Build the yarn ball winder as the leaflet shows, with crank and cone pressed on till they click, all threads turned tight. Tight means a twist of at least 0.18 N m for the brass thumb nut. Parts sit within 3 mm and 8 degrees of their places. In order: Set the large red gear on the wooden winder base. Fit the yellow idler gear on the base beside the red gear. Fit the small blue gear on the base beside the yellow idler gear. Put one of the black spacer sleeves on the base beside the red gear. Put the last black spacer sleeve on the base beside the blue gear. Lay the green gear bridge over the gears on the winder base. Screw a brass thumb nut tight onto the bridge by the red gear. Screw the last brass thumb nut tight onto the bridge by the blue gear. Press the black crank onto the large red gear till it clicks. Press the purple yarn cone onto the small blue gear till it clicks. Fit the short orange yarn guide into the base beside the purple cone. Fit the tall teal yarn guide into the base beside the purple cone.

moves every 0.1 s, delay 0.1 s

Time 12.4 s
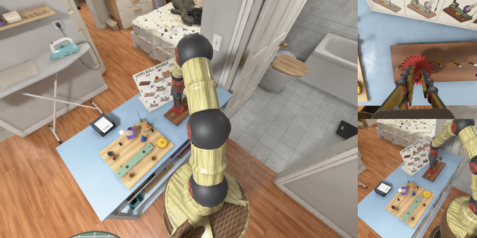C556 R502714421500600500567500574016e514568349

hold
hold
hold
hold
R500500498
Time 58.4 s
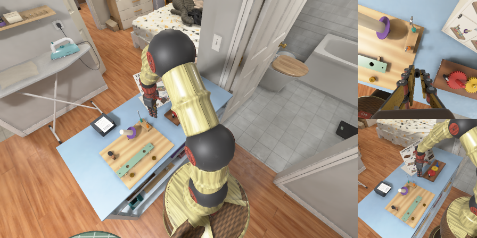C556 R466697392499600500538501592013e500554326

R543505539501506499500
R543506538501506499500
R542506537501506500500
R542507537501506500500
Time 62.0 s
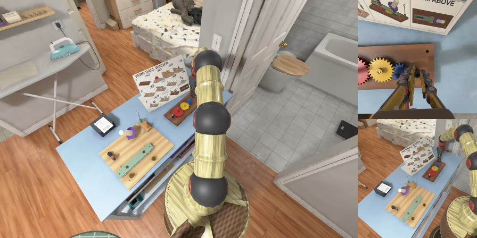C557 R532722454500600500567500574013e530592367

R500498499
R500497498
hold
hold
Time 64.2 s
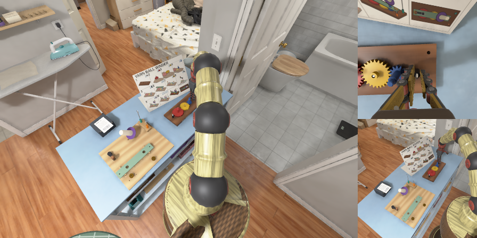C557 R532728454500600500567500574013e530596369

R500498499
hold
hold
hold
R500498498500500500514
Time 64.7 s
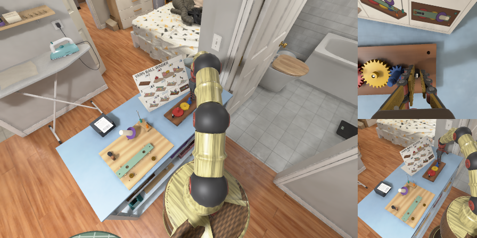C557 R532728454500600500567500574013e530596369

hold
hold
hold
hold
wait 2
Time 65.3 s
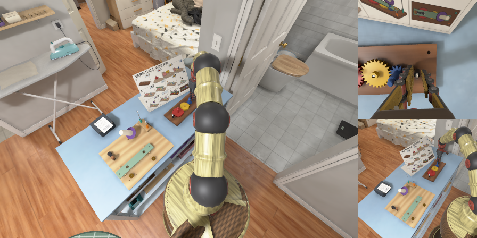C557 R532728454500600500567500574027e530596369

hold
hold
R500491499
R500479499500500500540
R500464499500500500540
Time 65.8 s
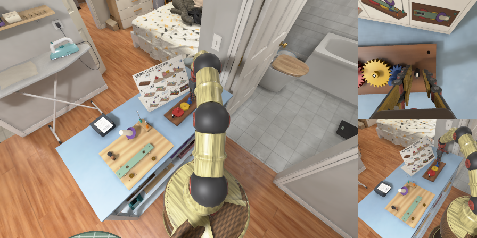C557 R532725454500600500567500574027e530594367

R500452498500500500540
R495449492500503500540
R487454482500507500540
R478468470500511500540
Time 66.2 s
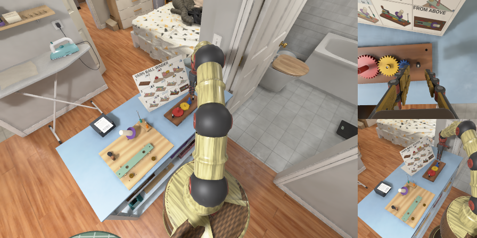C557 R531708452500600500569500572041e529585363

R471483461499514500533
R467496456499515500500
R467504456499515500500
R467506456499515500500
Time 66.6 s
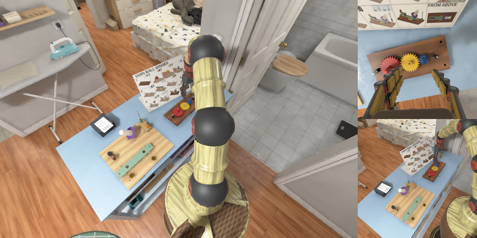C556 R519703437500600501582499557077e524571353

R467507456499515500500
R467507456499515501500
R467508456499515501500
R467507456499515500500
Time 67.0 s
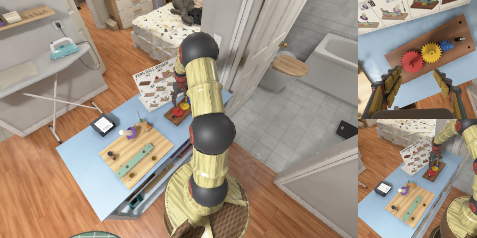C556 R505707419500600500593500537078e517565345

R467507456500515500500
R467508456500515501500
R468508456499515501500
R468507456499515500500
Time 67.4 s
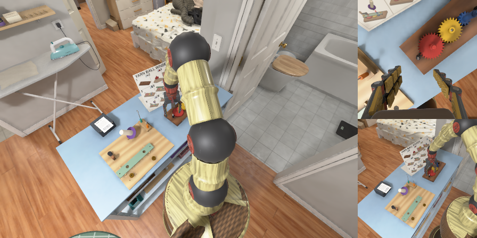C556 R489711399500600500599500512078e508560335

R467507457500515500500
R467508456499515501500
R467508457499515501500
R467508457500515501500
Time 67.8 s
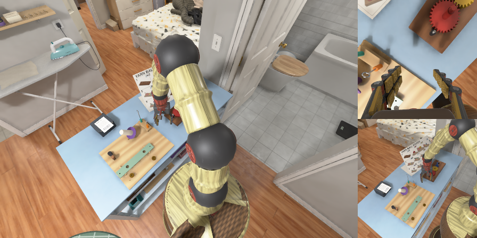C556 R475715381501600500599499490078e500559328

R467508457500515501500
R468507456499515501500
R468507457499515500500
R468508457499515500500
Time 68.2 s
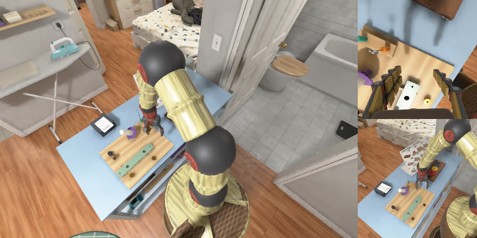C556 R463718366501600500596500471078e494559323

R467508457500515501500
R468508457500515501500
R468508458499515501500
R469508459499515501500
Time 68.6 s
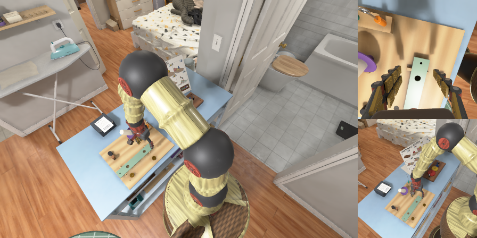C556 R447723346501600501585499448078e482560314

R470507461499515501500
R475506467499512501500
R481504475499509502500
R489502486499505502500
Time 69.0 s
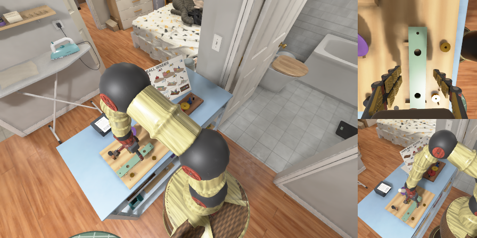C556 R437726333501600500576499434078e475562308

R497500495
hold
hold
R501498500500500500500
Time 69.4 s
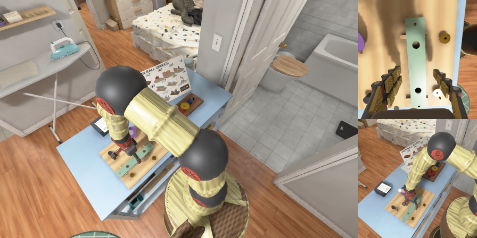C556 R435727330500600500573500432078e473563306

hold
R501500499500500500484
R501508500
R500515500
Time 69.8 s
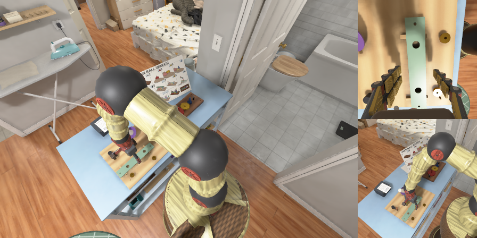C556 R435727330500600500573500432078e473563307

R500516500
R500511500
R502505499
hold
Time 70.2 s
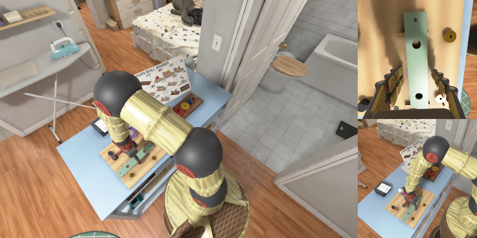C556 R435734330500600499573499432066e470567308

R502498500
R501498501501500500476
hold
R501499500500500500500
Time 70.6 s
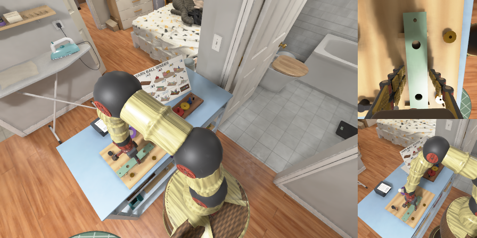C556 R435734330500600500573500432056e469568309

hold
hold
hold
hold
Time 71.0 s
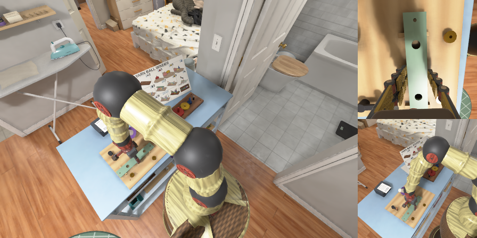C556 R435734330500600500573500432047e469568309

R501498499
hold
hold
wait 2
R502498501
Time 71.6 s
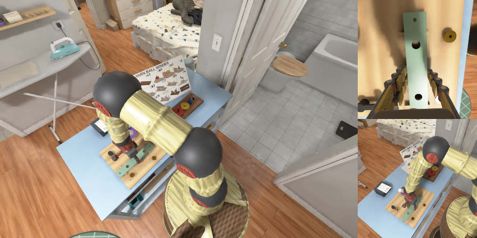C556 R435734330500600500573500432047e469568308

hold
R502498501
hold
hold
R501497500
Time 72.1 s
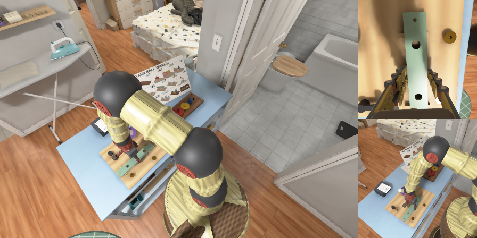C556 R435734330500600500573500432047e469568309

R501490500
R502482501
R508471508
R516465517
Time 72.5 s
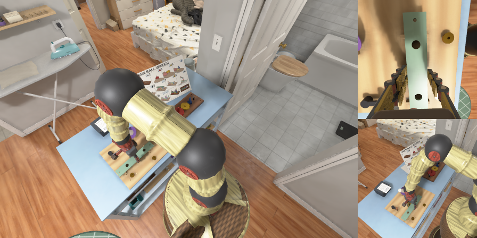C556 R436729331500600500574500432047e472565307

R524468529
R531477539
R534486545
R535491546
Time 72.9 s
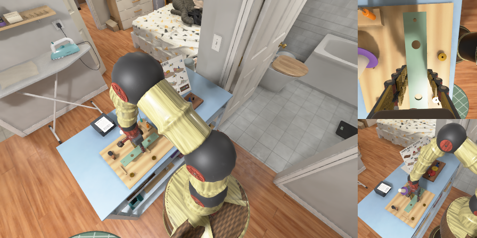C556 R445717344499600500573500432047e483557310

R536494545
R536494546
R537494546
R537495546
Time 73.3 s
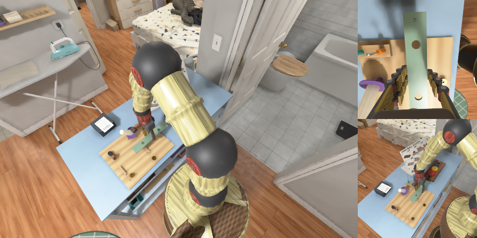C556 R462715365500600499573500432047e494557320

R536495546501499500500
R536495546
R536495546
R536495546
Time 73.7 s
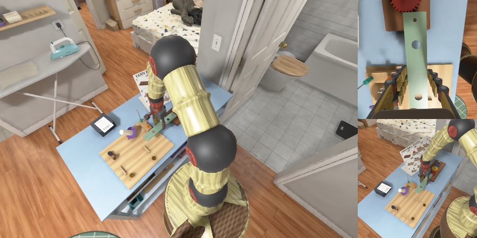C556 R475713382499600499574500433047e500558327

R536495545
R536495546
R536495546
R536495545
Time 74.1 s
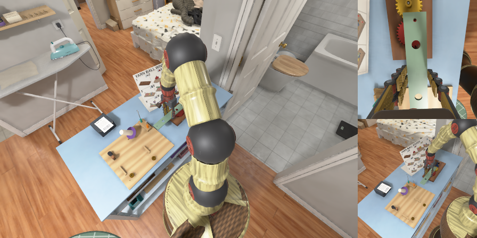C556 R490712401499600499574500433047e508561336

R535495545
R535496544
R534498544
R532501540
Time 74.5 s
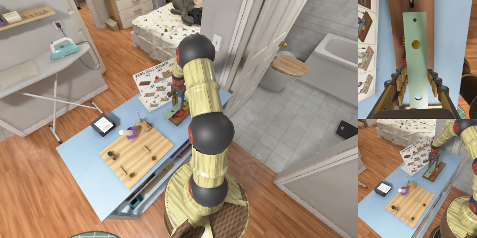C556 R506711423499600499574500433047e517569348

R524506530
R515509518
R506506508
hold
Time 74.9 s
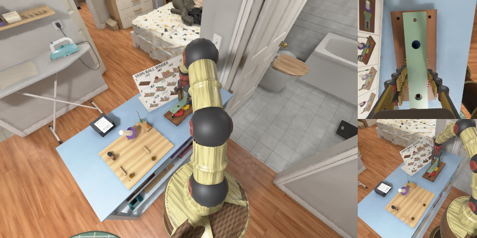C557 R513714432500600500574500433047e520575353

hold
hold
hold
hold
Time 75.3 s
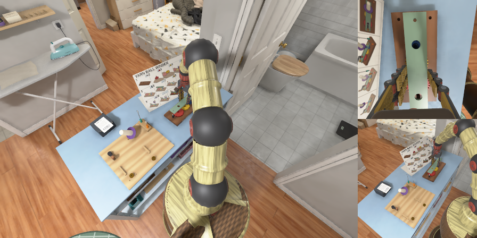C556 R513714432500600500574500433047e520575354

hold
R499498497
R499498497
hold
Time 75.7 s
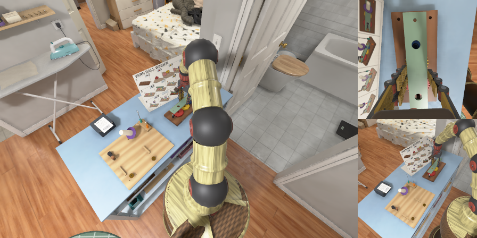C557 R513714432500600500574500433047e520575354

hold
hold
R498500498
R497502498500500499500
R497503497
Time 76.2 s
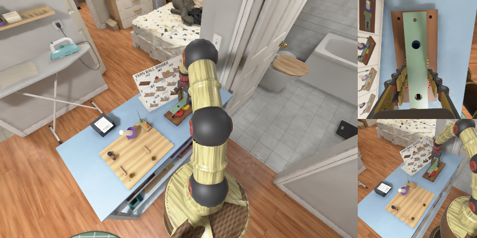C557 R513715432500600500574500433047e520575354

R498503498
R500503498
R501503498
R500503499
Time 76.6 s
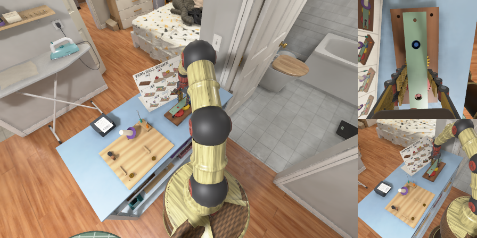C557 R512717432501600500574499433047e519576355

R500503499
R500503498
R500503498
R500503499
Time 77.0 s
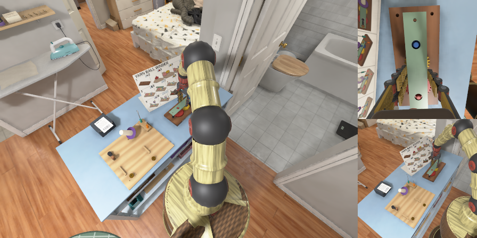C557 R512719432501600500574499433047e519577355

R500503499
R500503499
R500503499
R500503498
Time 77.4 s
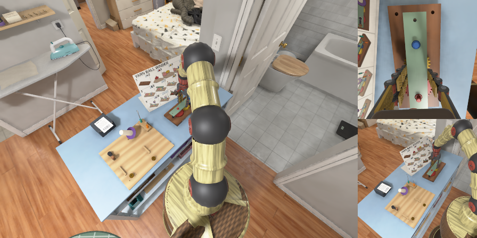C557 R512722432501600500574499433047e519579356

R500503498
R500503498
R500503499
R500503498
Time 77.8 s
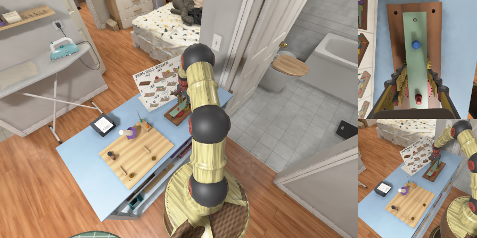C557 R512724432501600500574499433047e519580357

R500503498
R500503498
R500503499
R500503499
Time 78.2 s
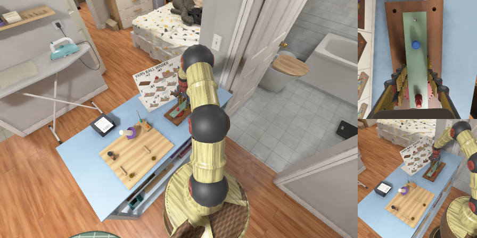C557 R512726432501600500574499433047e519581358

hold
hold
R500498498
hold
hold
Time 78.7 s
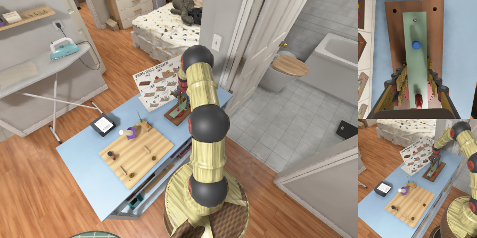C556 R512726432501600500574499433047e519582358

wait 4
R500498498500500500512
hold
hold
hold
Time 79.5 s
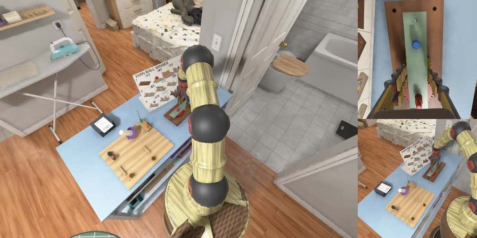C557 R512726432501600500574499433049e519582358

hold
hold
R500492499
R500480499
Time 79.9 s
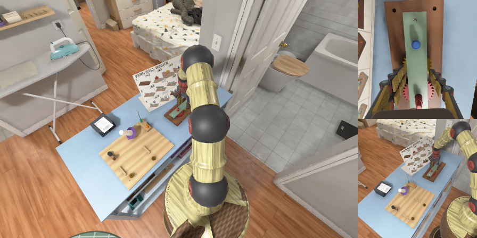C557 R512726432501600500574499433059e519582358

R497468494501500500482
R491462482500501500500
R483466469500503500500
R476478460500504500500
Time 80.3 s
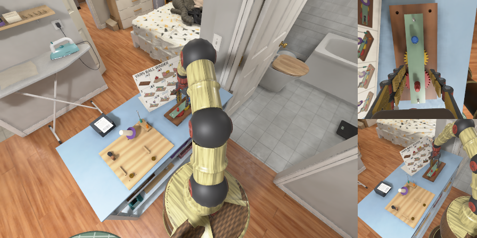C557 R509714427501600501573500432056e518574352

R471492454499504500500
R470501453499504500500
R471505452499505500500
R472506452499505501500
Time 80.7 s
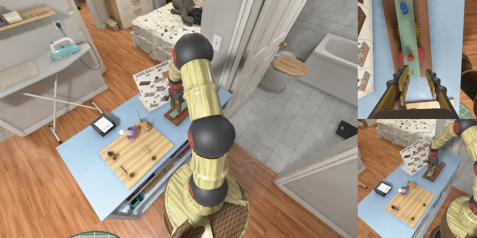C556 R496712407501600501568500427041e511563339

R472506451499504501500
R471505451499504500500
R471505452500504500500
R471506452500505501500
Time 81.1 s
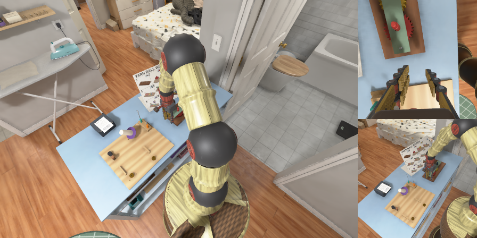C556 R485714390501600501564500423041e506560333

R471507452499505501500
R471506452499504501500
R471506453499504501500
R472506452499505501500
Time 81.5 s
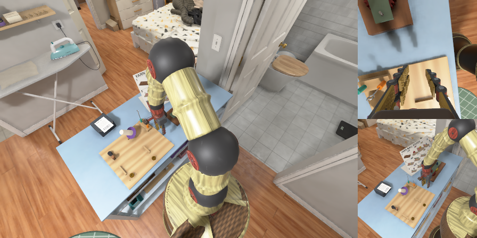C556 R472718368501600501558500419041e497558323

R472506452499505501500
R471506453500504501500
R471506453499504501500
R471506453499505501500
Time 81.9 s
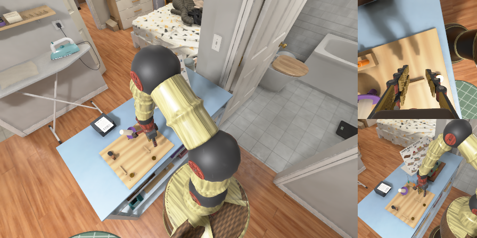C556 R459721348501600501553500415041e489557314

R472506453499505501500
R472506454499504501500
R472506454499504501500
R472507454499504501500
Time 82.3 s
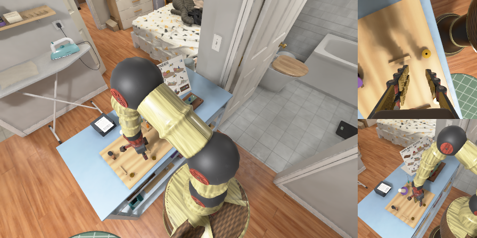C556 R447724328501600501547500412041e480559305

R472507454499504501500
R472506455499505501500
R476504461499504501500
R482503471499503501500
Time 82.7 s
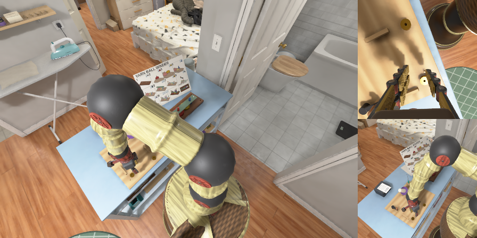C556 R437727312501600501542501409041e473561297

R489502482
R495500492
hold
hold
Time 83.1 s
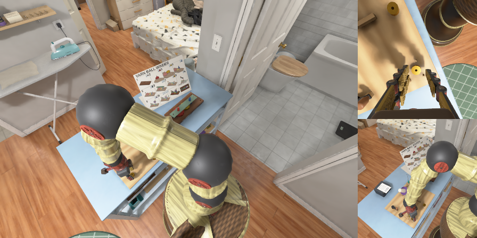C556 R433728305501600501540500408041e470562292

hold
hold
hold
R502498500
R502498501
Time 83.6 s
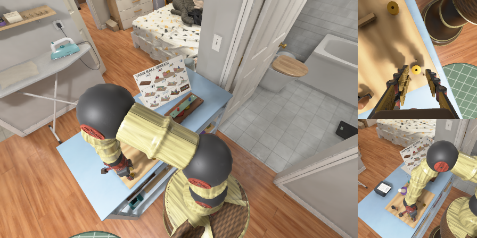C556 R432728305500600500540500408041e470562292

hold
hold
hold
R501506501
R501513501500501501500
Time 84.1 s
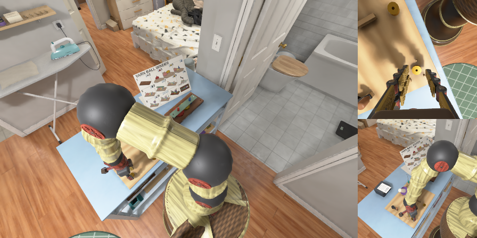C556 R432728306500600500540500408041e469563293

R501515501
R501510501
R502504500
hold
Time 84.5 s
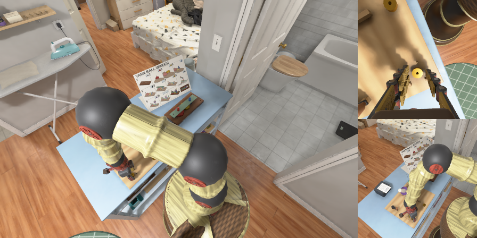C556 R433734306500600500539500408041e466566294

hold
R501499500500500500476
hold
hold
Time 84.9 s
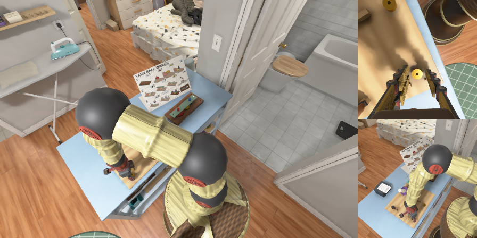C556 R433734306500600500539500408041e466567294

R501498500
hold
hold
hold
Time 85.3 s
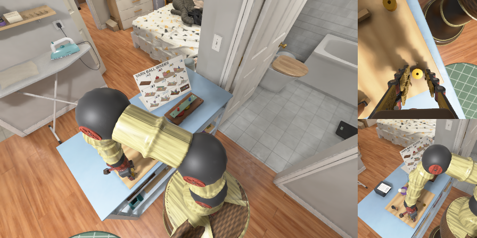C556 R433734306500600500539500408030e466567294

hold
hold
hold
R501498500500500500490
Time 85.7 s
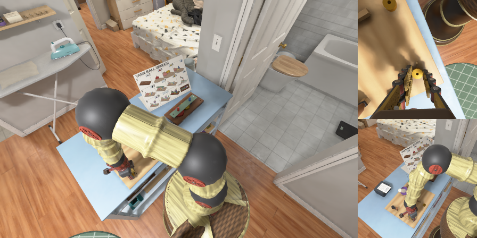C556 R433734306500600500539500408025e466567294

hold
hold
hold
hold
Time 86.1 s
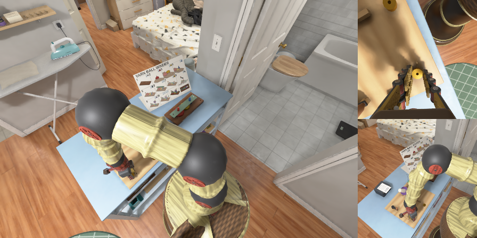C556 R432734306500600500539500408024e466567294

hold
R501491500
R502482501500499500500
R505472507500495500500
R510468513500489500500
